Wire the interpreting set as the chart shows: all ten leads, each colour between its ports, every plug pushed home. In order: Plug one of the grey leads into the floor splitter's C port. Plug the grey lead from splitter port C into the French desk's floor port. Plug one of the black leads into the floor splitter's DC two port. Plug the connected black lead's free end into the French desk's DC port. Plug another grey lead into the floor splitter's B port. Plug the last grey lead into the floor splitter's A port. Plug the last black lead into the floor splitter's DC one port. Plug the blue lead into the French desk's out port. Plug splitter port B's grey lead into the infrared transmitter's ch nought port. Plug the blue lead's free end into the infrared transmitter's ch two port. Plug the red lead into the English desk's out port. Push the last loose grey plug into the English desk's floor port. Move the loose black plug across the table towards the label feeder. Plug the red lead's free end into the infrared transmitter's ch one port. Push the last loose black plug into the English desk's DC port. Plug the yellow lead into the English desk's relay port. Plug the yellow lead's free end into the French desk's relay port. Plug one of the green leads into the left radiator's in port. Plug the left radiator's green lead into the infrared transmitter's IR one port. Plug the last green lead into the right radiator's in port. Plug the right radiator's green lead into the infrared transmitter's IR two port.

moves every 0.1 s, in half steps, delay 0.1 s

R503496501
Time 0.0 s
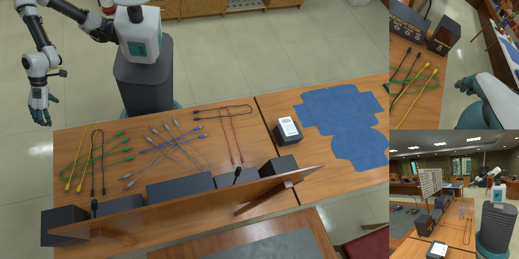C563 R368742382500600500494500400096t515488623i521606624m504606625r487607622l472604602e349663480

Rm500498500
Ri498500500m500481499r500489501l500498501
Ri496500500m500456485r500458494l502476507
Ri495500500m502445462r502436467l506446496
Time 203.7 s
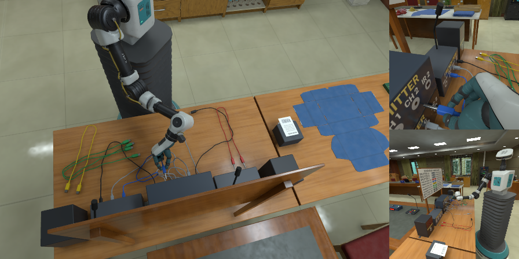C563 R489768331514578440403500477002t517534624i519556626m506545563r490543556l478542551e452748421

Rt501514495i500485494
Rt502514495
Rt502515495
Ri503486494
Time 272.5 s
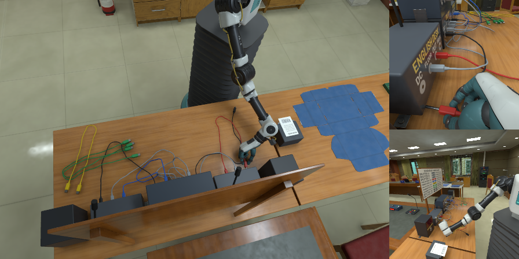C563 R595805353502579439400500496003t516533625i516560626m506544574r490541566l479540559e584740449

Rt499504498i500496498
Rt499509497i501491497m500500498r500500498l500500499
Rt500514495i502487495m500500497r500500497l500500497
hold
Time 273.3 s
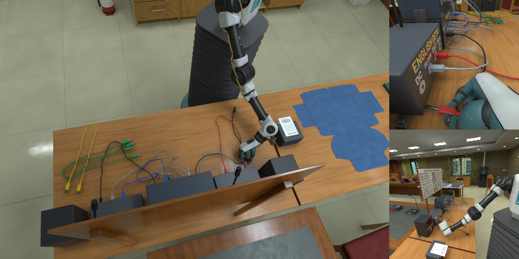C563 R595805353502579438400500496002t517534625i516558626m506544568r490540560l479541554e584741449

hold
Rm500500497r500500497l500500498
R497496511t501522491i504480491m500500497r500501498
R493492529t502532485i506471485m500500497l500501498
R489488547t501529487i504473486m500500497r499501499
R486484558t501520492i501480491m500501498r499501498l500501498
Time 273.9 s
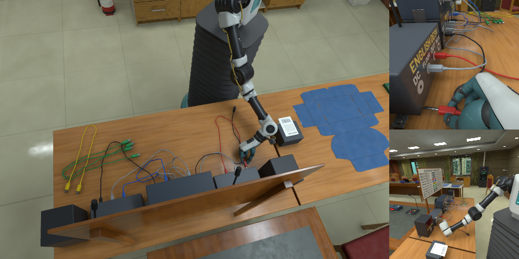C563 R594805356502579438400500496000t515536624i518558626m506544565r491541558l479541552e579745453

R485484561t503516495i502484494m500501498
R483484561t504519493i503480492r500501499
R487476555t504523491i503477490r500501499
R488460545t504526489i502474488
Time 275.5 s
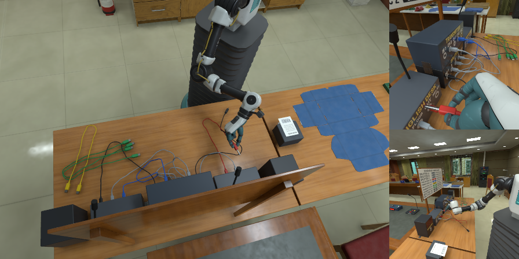C563 R570761359520578441405500467002t515535625i516559626m506545562r490543556l478542550e528742450

hold
hold
hold
hold
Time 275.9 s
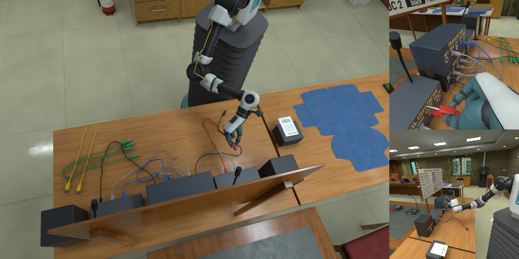C563 R570761359520578441406500467002t515535625i516559626m506545562r490543556l478542550e528742450

hold
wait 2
R501496502
B499499500
Rt500516494 B497495498
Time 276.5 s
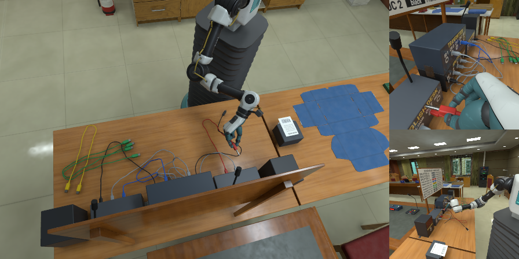C563 R570761359520578441406500467002t515535625i516559626m506545562r490543556l478542550e527742450

B493490495
B489484492
B485478490
B482474488
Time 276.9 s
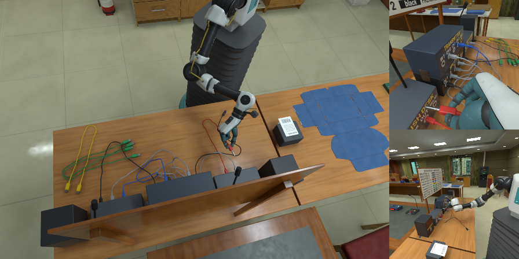C563 R558761357519578440405500469002t515535624i516559626m506545562r490543556l478542550e519741448

B479470486
B477467485
B476465484
B475464483
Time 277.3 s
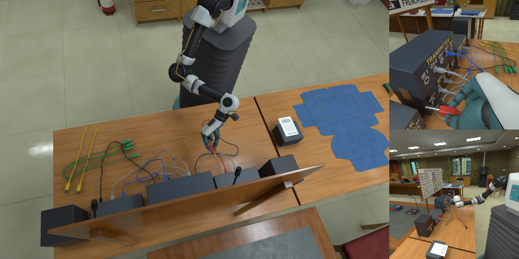C563 R537761353517578440404500473002t515535624i516559626m506545562r490543556l478542550e500741447

B475465484
B476466484
B478469486
B480473487
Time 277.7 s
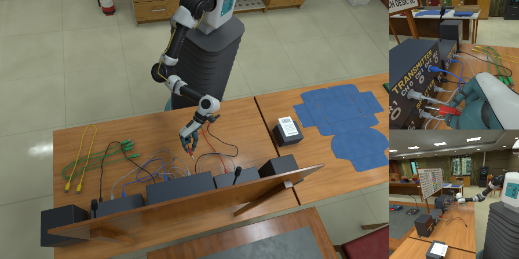C563 R513761351514578439403500477002t515535624i516559626m506545562r490543556l478542550e480742446

B484477489
B487481491
B491487494
B495494497
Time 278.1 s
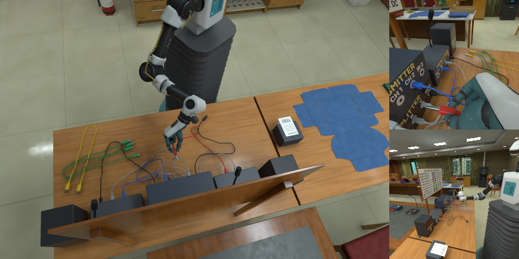C563 R499761350513578439402500480002t515535624i516559626m506545562r490543556l478542550e469742446

hold
hold
hold
hold
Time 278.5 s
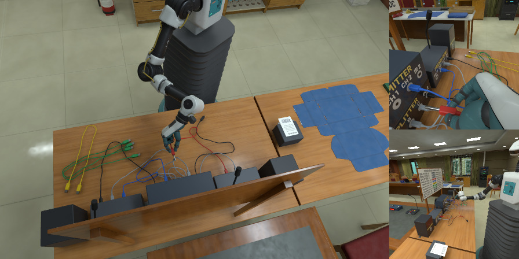C563 R499760350512578438402500480002t515535624i516559626m506545562r490543556l478542550e468742446

hold
hold
hold
hold
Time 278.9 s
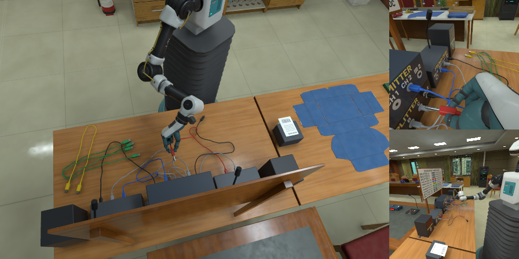C563 R498761350512578439402500480002t515535624i516559626m506545562r490543556l478542550e468742446

hold
hold
hold
hold
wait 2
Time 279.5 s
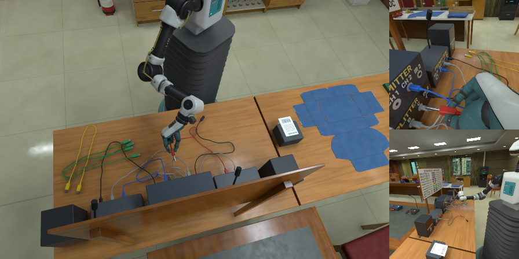C563 R498761350512578439402500480002t514535624i516559626m506545562r490543556l478542550e468742446

hold
R505502488
R508510473
R511516458
R512518450
R513520449
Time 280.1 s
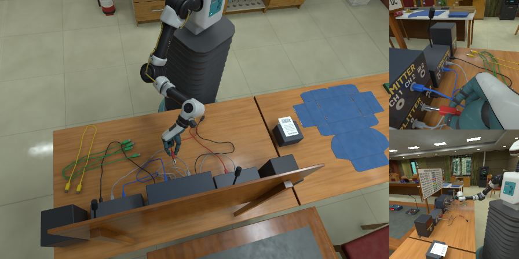C563 R499763344512578439402500480002t514535624i516559626m506545562r490543556l478542550e475743443

R513520452500500500500t501520493i504481492
R510516460t501523491i504477490
R508510468t502526490i504475489
R505504484500500500500t504529488i502473487
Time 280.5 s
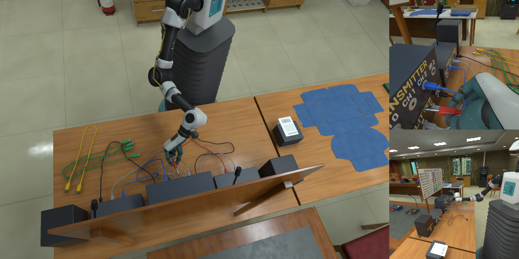C563 R501767335512578439402500480001t512536624i519558626m506545562r490543556l478542550e483743439

Rt505521492i500480491
Rt506516495i501485495
hold
Ri503484494
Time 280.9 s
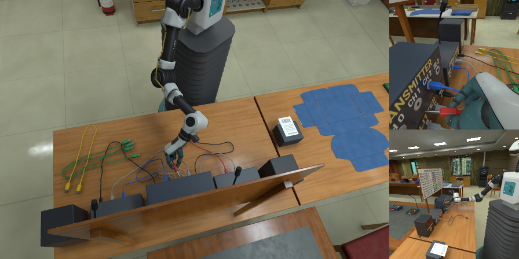C563 R502768334512578439402500480001t513536624i516559626m506545562r490543556l478542550e484743439

hold
hold
R500494500
hold
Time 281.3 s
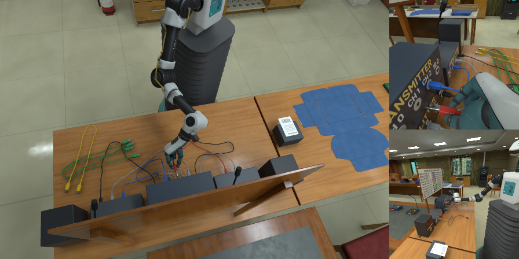C563 R502768334512578439402500480002t514535625i516559626m506545562r490543556l478542550e484743439

hold
hold
R503496494503506501500
R507496485504510500500
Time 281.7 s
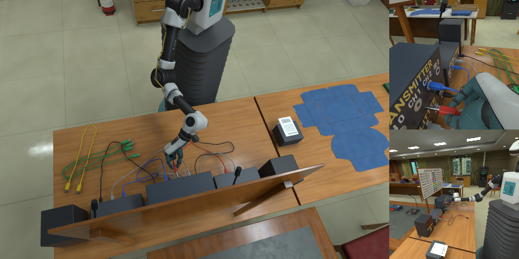C563 R502768333512579439402500481002t514535625i516559626m506545562r490543556l478542550e485743438

R510496481504510500500
R509496484503506501500
R506496485501504502500
R504494486
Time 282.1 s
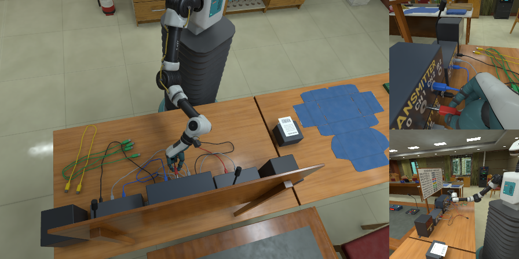C563 R503768329508580441401500486002t514535625i516559626m506545562r490543556l478542550e492742435

hold
hold
hold
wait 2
R504496495t503519493i503482493
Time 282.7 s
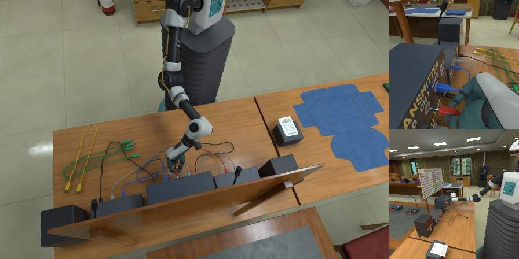C563 R503768328508580441401500486002t514535625i516559626m506545562r490543556l478542550e494741434

R506496490t503520493
R510494485
R510494485i503481493
R513492482t504523491i504477491
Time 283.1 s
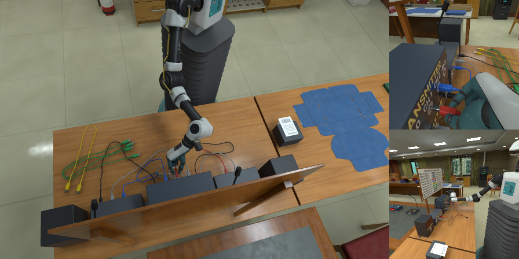C563 R504768326508580441401500487001t514536625i516559626m506545562r490543556l478542550e497740432

R512494480t504527488i505474488
R512494480t505530486i506469485
R512494480t507531484i505465481
R513494477t510534482i508462478
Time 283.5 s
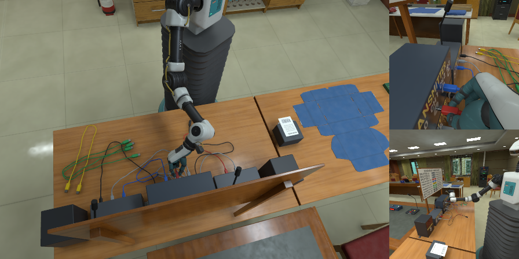C563 R505767324507581441401499487000t511538623i516560626m506545562r490543556l478542550e500739430

R513496474t510535481i508461477
R513496477t512535482
Ri508462478
hold
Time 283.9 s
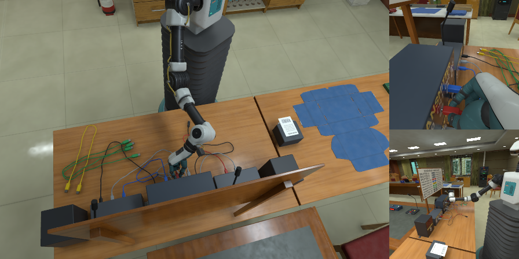C563 R506767321507581441401499487000t510538623i516560626m506545562r490543556l478542550e502737429

hold
R503496501
R498496508t513535481
R499496510
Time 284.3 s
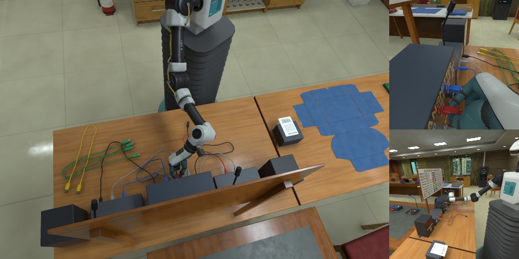C563 R506767321508580441401500487000t511538624i516560626m506545562r490543556l478542550e501738429

R499496507
Rt510529486i506468484
hold
Rt510526489i505471486
Rt505514495i502484494
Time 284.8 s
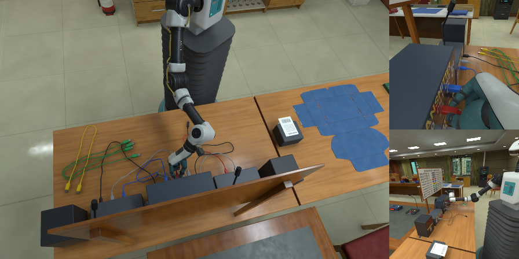C563 R506767322508580441401500486000t513537624i516560626m506545562r490543556l478542550e500738430

Rt500501500i501500500
Rt500498500i500502500
Rt500496500i500504500
Rt501490500i499508499m500500502r500499502l500499501
Rt502490500i499508499m500497504r500496504l500498505
